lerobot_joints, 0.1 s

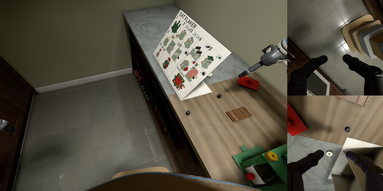R joints 115 63 -124 75 -65 18 -10, 456 -514 165, 27 13 -95, -41 91 1, 44, tips 0 -31 146, 0 30 147. L joints 148 54 -125 137 -77 31 -128, 270 332 256, 0 0 -100, -41 -91 0, 30, tips 0 24 146, 0 -23 146. Torso joints 591. Base. Camera 88 -11 572, 59 -7 -80, -13 -99 0
{"right_j1.pos": 115.4, "right_j2.pos": 62.9, "right_j3.pos": -123.6, "right_j4.pos": 74.5, "right_j5.pos": -64.6, "right_j6.pos": 17.7, "right_j7.pos": -10.3, "right_grip.pos": 35, "right_thumb_x.pos": 0.0, "right_thumb_y.pos": -30.9, "right_thumb_z.pos": 145.6, "right_index_x.pos": 0.0, "right_index_y.pos": 29.6, "right_index_z.pos": 146.7, "left_j1.pos": 147.6, "left_j2.pos": 54.0, "left_j3.pos": -125.1, "left_j4.pos": 136.6, "left_j5.pos": -76.8, "left_j6.pos": 30.9, "left_j7.pos": -128.3, "left_grip.pos": 24, "left_thumb_x.pos": 0.0, "left_thumb_y.pos": 23.6, "left_thumb_z.pos": 146.3, "left_index_x.pos": 0.0, "left_index_y.pos": -23.0, "left_index_z.pos": 146.4, "t1.pos": 591.2, "forward.pos": 0.0, "left.pos": 0.0, "turn_left.pos": 0.0}

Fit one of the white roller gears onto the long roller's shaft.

{"right_j1.pos": 115.5, "right_j2.pos": 63.1, "right_j3.pos": -123.6, "right_j4.pos": 74.7, "right_j5.pos": -64.7, "right_j6.pos": 17.6, "right_j7.pos": -10.3, "right_grip.pos": 35, "right_thumb_x.pos": 0.0, "right_thumb_y.pos": -31.0, "right_thumb_z.pos": 145.5, "right_index_x.pos": 0.0, "right_index_y.pos": 28.9, "right_index_z.pos": 146.7, "left_j1.pos": 147.6, "left_j2.pos": 54.0, "left_j3.pos": -125.0, "left_j4.pos": 136.8, "left_j5.pos": -76.8, "left_j6.pos": 30.9, "left_j7.pos": -128.1, "left_grip.pos": 24, "left_thumb_x.pos": 0.0, "left_thumb_y.pos": 23.6, "left_thumb_z.pos": 146.3, "left_index_x.pos": 0.0, "left_index_y.pos": -23.1, "left_index_z.pos": 146.4, "t1.pos": 591.2, "forward.pos": 38.7, "left.pos": 6.9, "turn_left.pos": 0.1}
